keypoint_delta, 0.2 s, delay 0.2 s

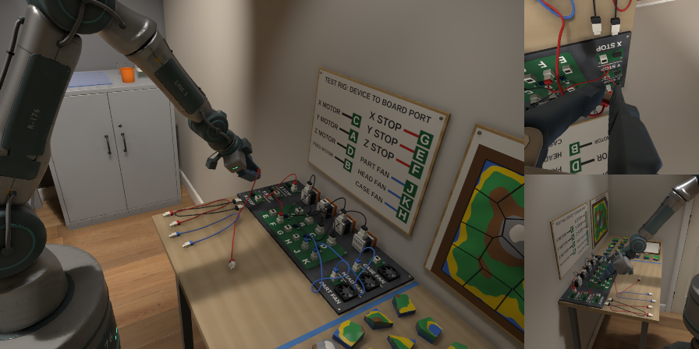R -1 498 905, 46 76 46, -16 -43 89, 12. Base. Camera 628, 2 49 87, 100 -5 0

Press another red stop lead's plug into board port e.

R539508479481514485474535464 B500500500
